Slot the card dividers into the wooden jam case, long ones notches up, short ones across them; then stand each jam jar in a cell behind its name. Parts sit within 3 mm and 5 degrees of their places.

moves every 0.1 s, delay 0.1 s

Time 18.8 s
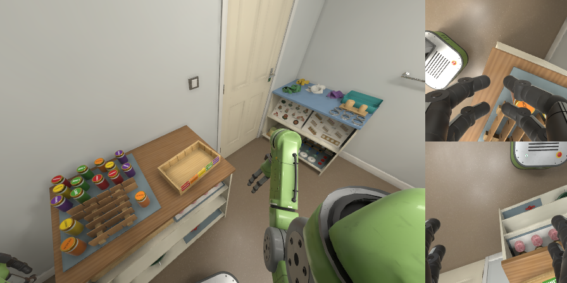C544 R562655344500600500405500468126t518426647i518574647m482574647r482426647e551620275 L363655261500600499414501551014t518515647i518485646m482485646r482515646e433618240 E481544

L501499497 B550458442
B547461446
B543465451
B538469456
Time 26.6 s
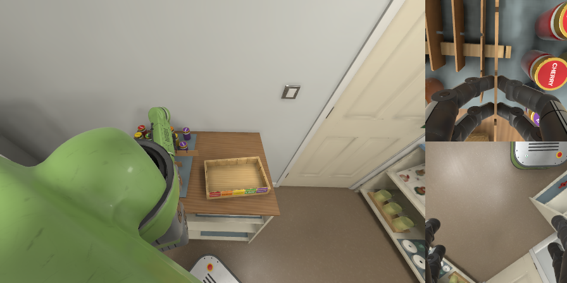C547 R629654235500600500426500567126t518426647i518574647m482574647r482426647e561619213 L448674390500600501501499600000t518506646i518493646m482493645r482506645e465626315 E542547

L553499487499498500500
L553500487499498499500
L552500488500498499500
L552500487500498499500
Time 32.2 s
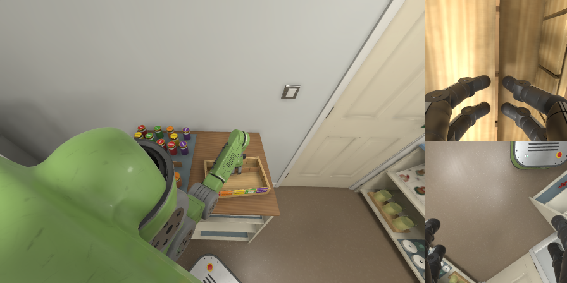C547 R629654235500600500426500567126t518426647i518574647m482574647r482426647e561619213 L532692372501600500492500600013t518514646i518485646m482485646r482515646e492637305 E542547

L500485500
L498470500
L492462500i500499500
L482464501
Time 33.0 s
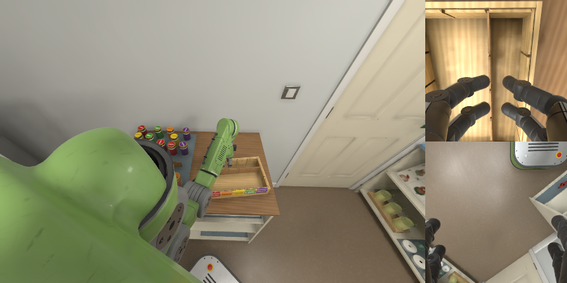C547 R629655235500600500426500567126t518426647i518574647m482574647r482426647e561620213 L513677374502600500494500600014t518515646i518485646m482485646r482515646e485633304 E542547

L445505506500502501500
L445504506500502501500
L446504506
L446505506500502501500
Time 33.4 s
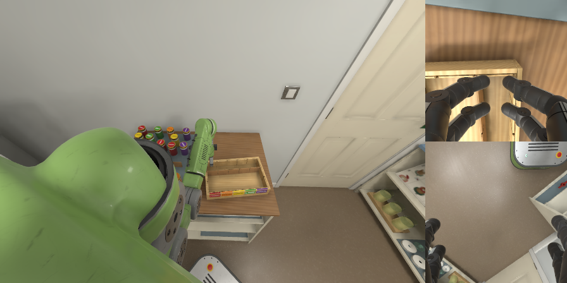C547 R629655235500600500426500567126t518426647i518574647m482574647r482426647e561620213 L490679377501600500497500600014t518515646i518485646m482485646r482515646e478633303 E542547

L445505506
L445504506500502501500
L445504506
L446504506501502501500
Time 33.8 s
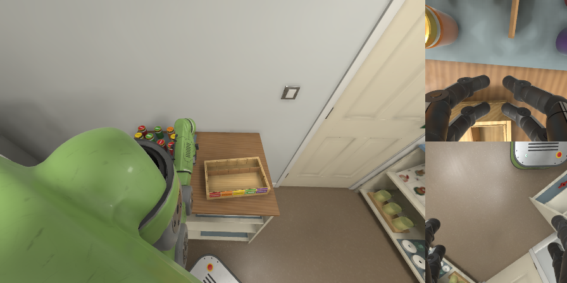C547 R629655235500600500426500567126t518426647i518574647m482574647r482426647e561620213 L467681380501600500499500600014t518515646i518485646m482485646r482515646e471633305 E542547

L446504506
L446504506500502501500
L446504506
L446504506501502501500
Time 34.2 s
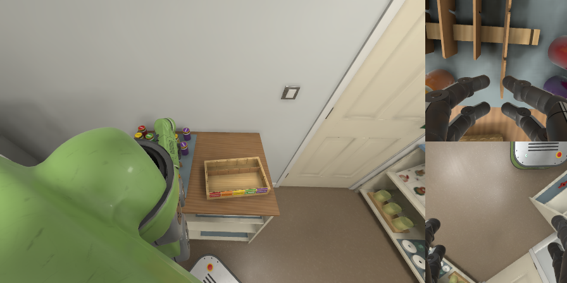C547 R629655235500600500426500567126t518426647i518574647m482574647r482426647e561620213 L443684383501600500502500600014t518515646i518485646m482485646r482515646e464631310 E542547

L446504506
L448503506501502501500
L455502505
L466502504
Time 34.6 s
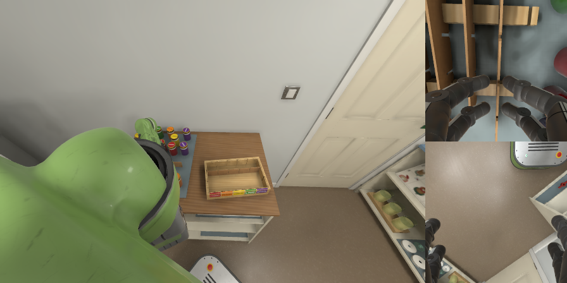C547 R629655235500600500426500567126t518426647i518574647m482574647r482426647e562620213 L422685386501600500505500600014t518515646i518485646m482485646r482515646e454628316 E542547

L482501501
L494499500
hold
L501498498500501500500
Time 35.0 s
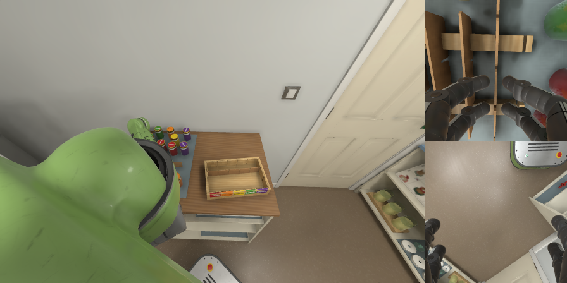C547 R630655235500600500426500567126t518426647i518574647m482574647r482426647e562620213 L417686386501600500505499600014t518515646i518485646m482485646r482515646e452627317 E542547

hold
L500499499500500500500
L500500499
L500506499
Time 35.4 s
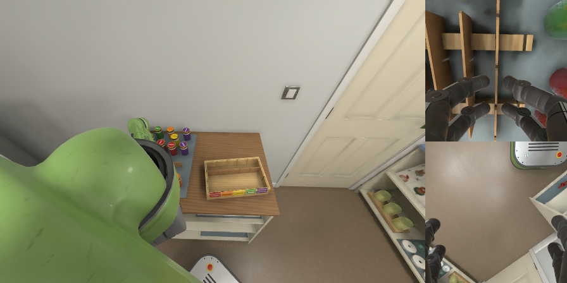C547 R629655235500600500426500567126t518426647i518574647m482574647r482426647e561620213 L417686386501600500505500600014t518515646i518485646m482485646r482515646e452627317 E542547

L501512499t500498500i500502500m500502500r500498500
L501514498t500496500i500504500m500504500r500496500
L501513498
L500508498t500496500i500504500m500504500r500496500
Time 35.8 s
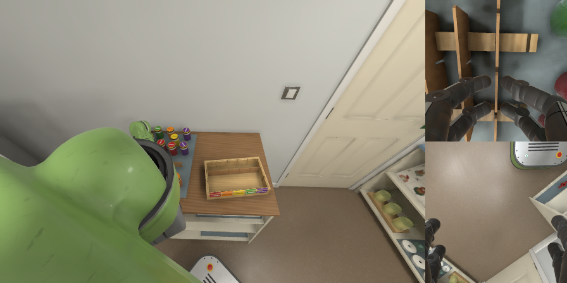C547 R629655235500600500426500567126t518426647i518574647m482574647r482426647e561620213 L417692386501600500505500600008t518511646i518488646m482488646r482512646e452628317 E542547

Lt500496500i500504500m500504500r500496500
L500500499t500496500i500504500m500504500r500496500
L500500499t500496500i500504500m500504500r500496500
Lt500501500i500502500m500499500r500496500
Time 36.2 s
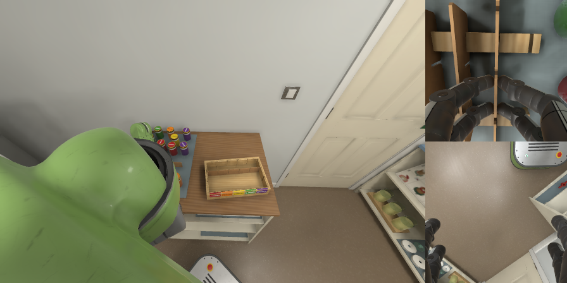C547 R629655235500600500426500567126t518426647i518574647m482574647r482426647e561620213 L417693386501600500505500600001t518508647i518491647m482491647r482508647e452629317 E542547

L500499499500501500500t500493496i500511495m500511495r500490495
Lt500485492i500522488m500523488r500479488
L500495499t500479488i500530481m500531481r500471481
L500483498
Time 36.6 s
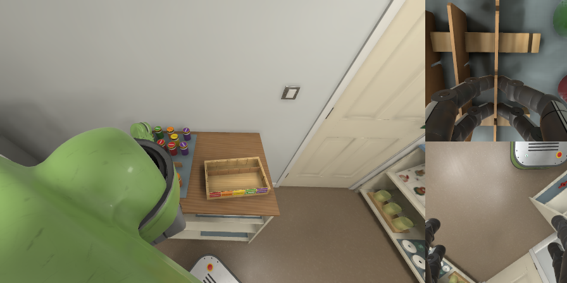C547 R630655235500600500426500567126t518426647i518574647m482574647r482426647e562620212 L417692386501600500506500600000t518506645i518493646m482493646r482506646e452629317 E542547

L502469498m500529482
L510458496
L521454493500499500500
L535462490500498500500
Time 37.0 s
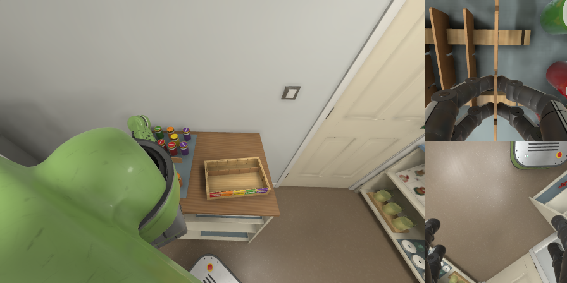C547 R630655235500600500426500567126t518426647i518574647m482574647r482426647e562620212 L422677385500600501506499600000t518506645i518493646m482493646r482506645e454625315 E542547

L546474487499498500500
L552485485
L554492485499498499500
L555499484499498499500
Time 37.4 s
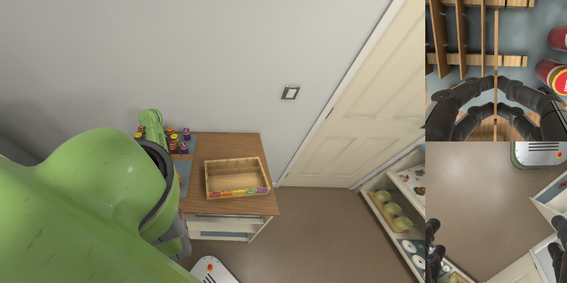C547 R629655235500600500426500567126t518426647i518574647m482574647r482426647e561620213 L442669380500600501503499600000t518506645i518493646m482493646r482506645e464626308 E542547

L555502484499498499500
L555504484499498499500
L555504485499498499500
L555504485499498499500
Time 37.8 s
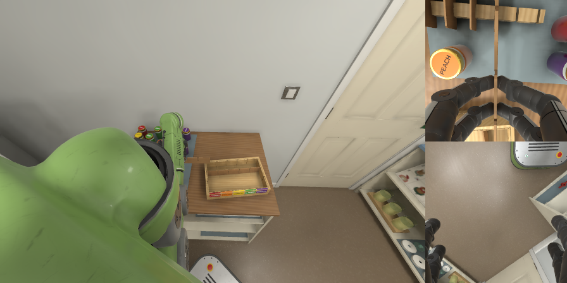C547 R629655235500600500426500567126t518426647i518574647m482574647r482426647e561620213 L466670374500600501500499600000t518506645i518493646m482493646r482506645e472629300 E542547

L555504485499498499500
L555505484499498499500
L554505484500498499500
L554504485500498499500
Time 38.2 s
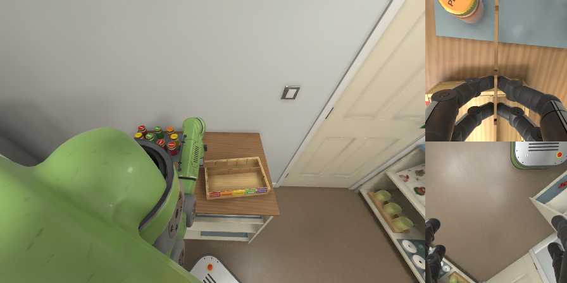C547 R629655235500600500426500567126t518426647i518574647m482574647r482426647e561620213 L489672368500600501497499600000t518506645i518493646m482493646r482506645e477632295 E542547

L555504485499498499500
L555504485499498499500
L554504485500498499500
L554503485500498499500
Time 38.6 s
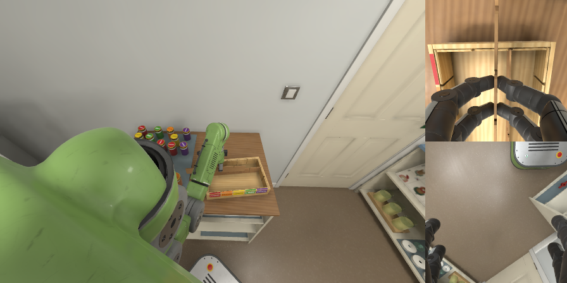C547 R629655235500600500426500567126t518426647i518574647m482574647r482426647e561620213 L512674362499600500494500600000t518506645i518493646m482493646r482506645e483634295 E542547

L553503485500498499500
L545503487500498499500
L534502490
L519501494500499499500
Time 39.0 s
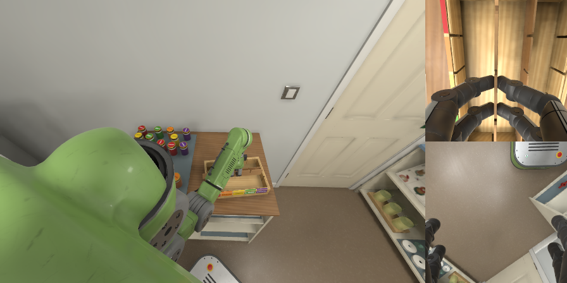C547 R629655235500600500426500567126t518426647i518574647m482574647r482426647e561620213 L532675357499600500492500600000t518506645i518493646m482493646r482506645e489636297 E542547

hold
hold
L498499500500500499500
hold
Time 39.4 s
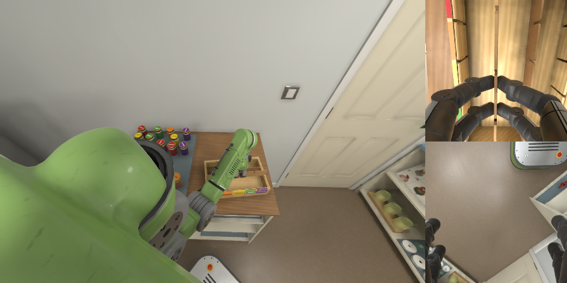C547 R629655235500600500426500567126t518426647i518574647m482574647r482426647e561620213 L533676356500600500491500600000t518506645i518493646m482493646r482506645e490636297 E542547

L499499500499500497500
L498498500499501496500
L497498500499501496500
L497500500499501496500
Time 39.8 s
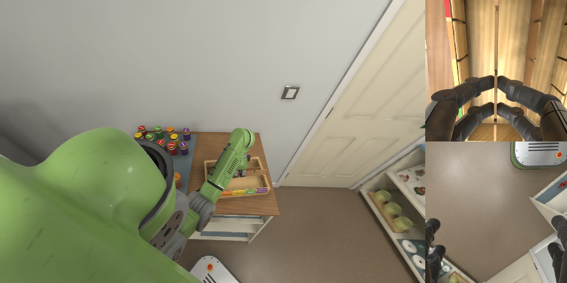C547 R629655235500600500426500567126t518426647i518574647m482574647r482426647e561620213 L533675357505600499492502600000t518506645i518493646m482493646r482506645e489636297 E542547

L497505500499500497500
L498511500
L501510500
L503506500
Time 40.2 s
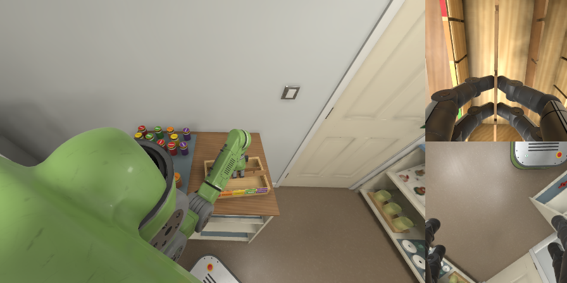C547 R629655235500600500426500567126t518426647i518574647m482574647r482426647e561620213 L533678357507600498492503600000t518505645i518493645m482493646r482506646e488638296 E542547

L503506499500500502500
L502505499500500504500
L499503499500500504500
L496502499
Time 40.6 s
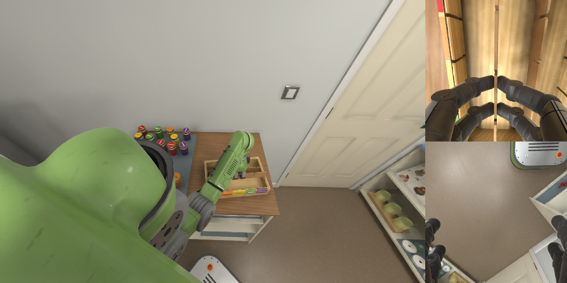C547 R629655235500600500426500567126t518426647i518574647m482574647r482426647e561620213 L534681357502600498492503600000t518506645i518493645m482493646r482506645e490638297 E542547

L497503499500500501500t500482490
L498504499
L498503499
hold
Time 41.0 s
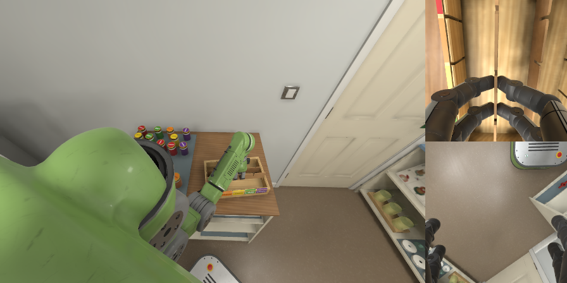C547 R629655235500600500426500567126t518426647i518574647m482574647r482426647e560620213 L533682357501600498492503600000t518506645i518493645m482493646r482506645e489638297 E542547

hold
L499508500
L500516500
L500519500500500499500
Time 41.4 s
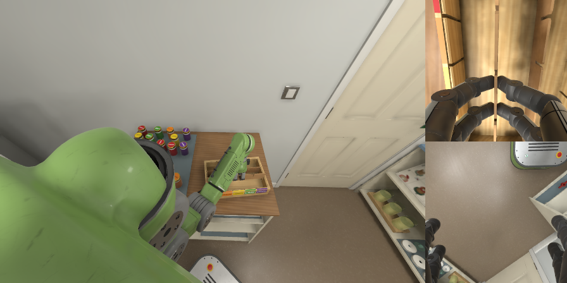C547 R629655235500600500426500567126t518426647i518574647m482574647r482426647e561620213 L534685357501600497492503600000t518506645i518493645m482493646r482506645e489640297 E542547

L499518500
L499514499
L499510499
hold
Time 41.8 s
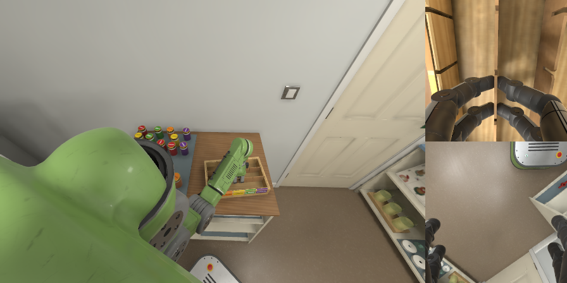C547 R629655235500600500426500567126t518426647i518574647m482574647r482426647e561620213 L534692357502600497492503600000t518506645i518493645m482493646r482506645e489642296 E542547

L499501499t500486493i500522488m500523487r500478487
Lt500495498i500508497m500508497r500492497
Lt500501500i500499500m500499500r500501500
Lt500501500i500499500m500499500r500501500
Lt500502500i500499500m500499500r500501500
Lt500502500i500498500m500498500r500502500
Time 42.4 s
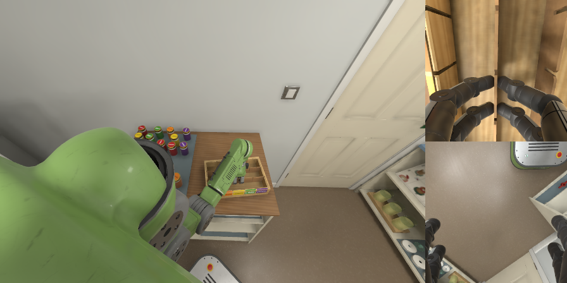C547 R629655235500600500426500567126t518426647i518574647m482574647r482426647e561620213 L534692357502600497492503600001t518508646i518491646m482491646r482508646e489642296 E542547

Lt500505500i500495500m500495500r500505500
Lt500505500i500495500m500495500r500506500
Lm500496500
hold
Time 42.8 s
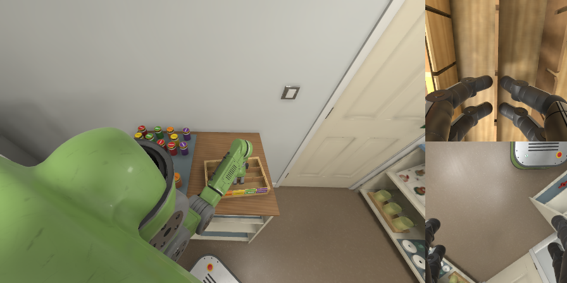C547 R629655235500600500426500567126t518426647i518574647m482574647r482426647e561620213 L534692357502600497492503600011t518513646i518486646m482487646r482513646e489642296 E542547

Lt500501500
hold
hold
L500486500t500501500
L499472500t500501500
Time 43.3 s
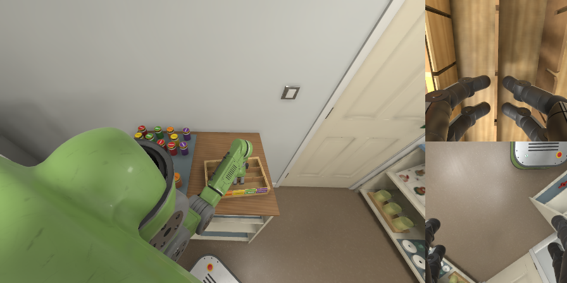C547 R629655235500600500426500567126t518426647i518574647m482574647r482426647e561620213 L534690357502600497492503600013t518515646i518485646m482486646r482515646e489642296 E542547

L494462500t500500501
L485462501
L470473504500501501500
L455488507500502501500
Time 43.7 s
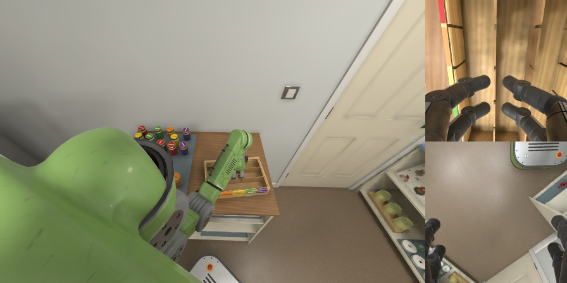C547 R629655235500600500426500567126t518426647i518574647m482574647r482426647e561620213 L527676358502600498492502600013t518515647i518485646m482485646r482515646e487636296 E542547

L447496508
L446498508500502500500
L446499508500502501500
L446500508500502501500
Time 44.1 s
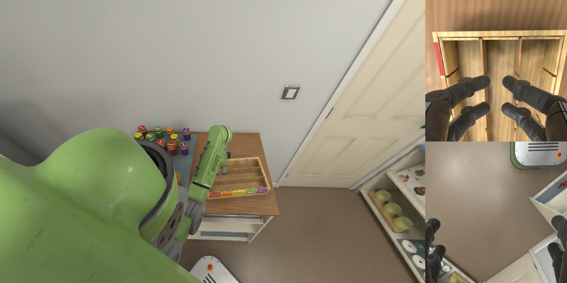C547 R629655235500600500426500567126t518426647i518574647m482574647r482426647e561620213 L505675361502600498495502600013t518515647i518485646m482485646r482515646e480635293 E542547

L447500508500502501500
L447500508500502501500
L447500508
L446500508501502501500
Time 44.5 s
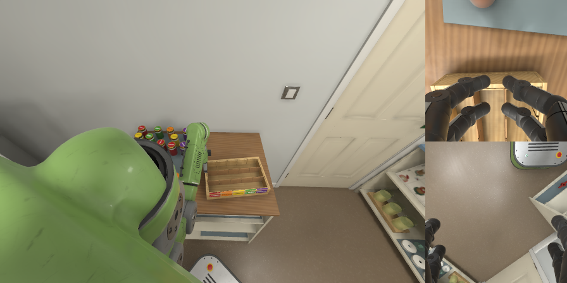C547 R629655235500600500426500567126t518426647i518574647m482574647r482426647e561620213 L483675365502600498497502600013t518515647i518485646m482485646r482515646e475634293 E542547

L446500508
L447500508501502501500
L447499508
L447499508501502502500
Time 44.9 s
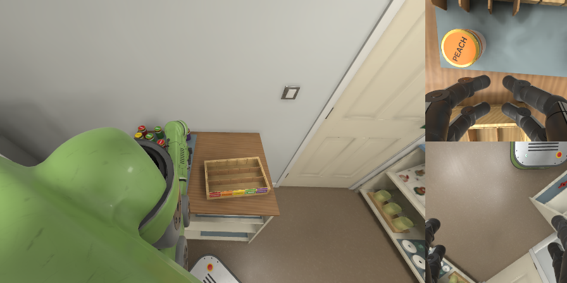C547 R629655235500600500426500567126t518426647i518574647m482574647r482426647e561620213 L460675369502600499500501600013t518515647i518485646m482485646r482515646e470632296 E542547

L447500508
L447501508500502501500
L447502508
L448505507501502501500
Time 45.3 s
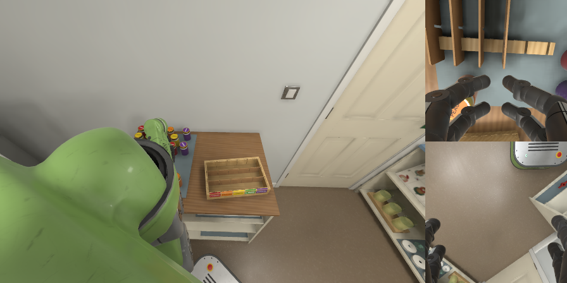C547 R629655235500600500426500567126t518426647i518574647m482574647r482426647e561620213 L438676372502600499503501600013t518515647i518485646m482485646r482515646e463630303 E542547

L449510507
L452515507501501501500
L464519505501501501500
L479521502
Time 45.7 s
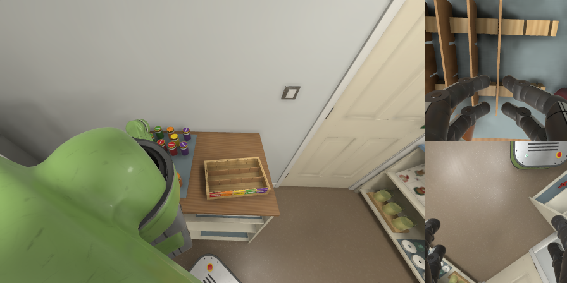C547 R630655235500600500426500567126t518426647i518574647m482574647r482426647e562620213 L419682375502600499505501600013t518515647i518485646m482485646r482515646e455630309 E542547

L491514500
hold
hold
L501499499501500501500
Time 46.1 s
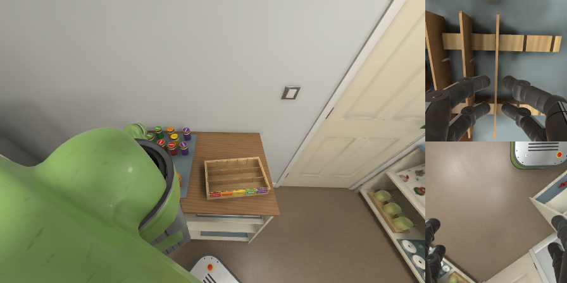C547 R629655235500600500426500567126t518426647i518574647m482574647r482426647e561620213 L416686376501600500505500600013t518515647i518485646m482485646r482515646e454631309 E542547

hold
hold
L499506499
L499512499t500497499i500502500m500502500r500498500
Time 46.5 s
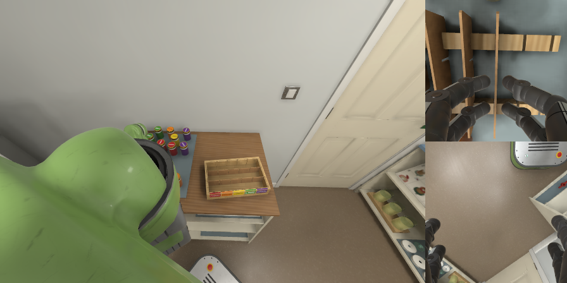C547 R629655235500600500426500567126t518426647i518574647m482574647r482426647e561620213 L416687376500600500505500600013t518515647i518485646m482485646r482515646e454631309 E542547

L499515499t500495499i500504500m500504500r500496500
L499514499t500495500m500504500
L499509498t500496500i500504500m500504500r500496500
L500503499t500496500i500504500m500504500r500496500
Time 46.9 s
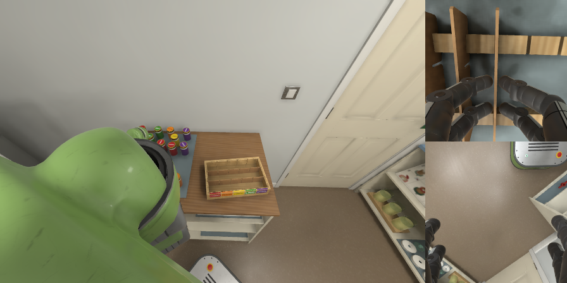C547 R629655235500600500426500567126t518426647i518574647m482574647r482426647e562620213 L416693376500600500505500600004t518509646i518489646m482489646r482511646e454633309 E542547

Lt500496500i500504500m500504500r500496500
L500500499t500501500i500504500m500505500r500496500
Li500499500m500499500r500496500
L500499498t500494498i500506497m500506497r500494497
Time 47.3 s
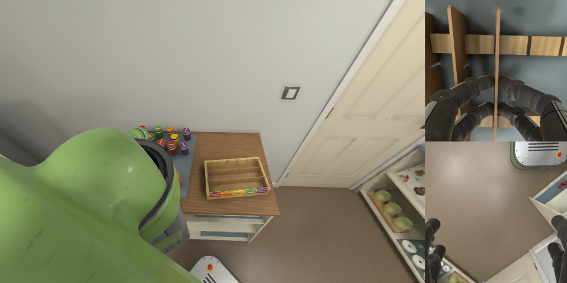C547 R629655235500600500426500567126t518426647i518574647m482574647r482426647e561620213 L416693376500600500505500600002t518509647i518491647m482492647r482508647e454633309 E542547

Lt500485494i500518491m500519491r500482491
L500496499t500479489i500529483m500529483r500473483
L500483499t500479488i500531481m500531481r500471482
L501468499r500471482
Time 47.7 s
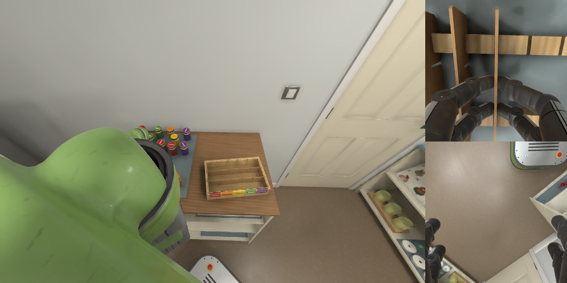C547 R630655235500600500426500567126t518426647i518574647m482574647r482426647e562620213 L416690376500600500505500600000t518506646i518493646m482493646r482506646e454632309 E542547

L507456498500498500500
L516451497500494500500
L530456497500489499500
L542465496499485499500
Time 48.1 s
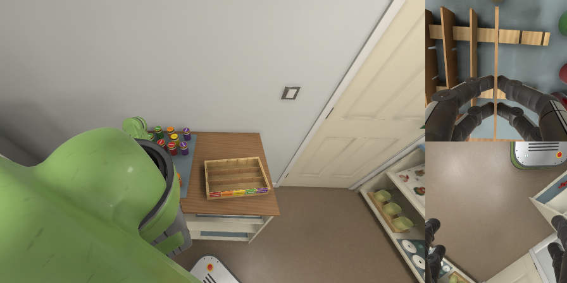C547 R630655235500600500426500567126t518426647i518574647m482574647r482426647e562620213 L423672376500600501496499600000t518506646i518493646m482493646r482506646e457627308 E542547

L550476495499483499500
L555486495499481499500
L556494495499480499500
L556499495499480499500
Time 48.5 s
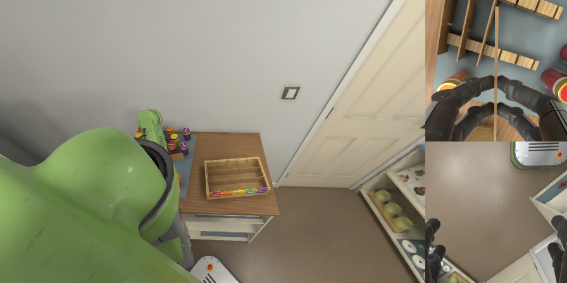C547 R629655235500600500426500567126t518426647i518574647m482574647r482426647e561620213 L445665374500600501470499595000t518506646i518493646m482493646r482506646e465627303 E542547

L556502495499480499500
L556503495500480499500
L556504495500481499500
L556503495500481499500
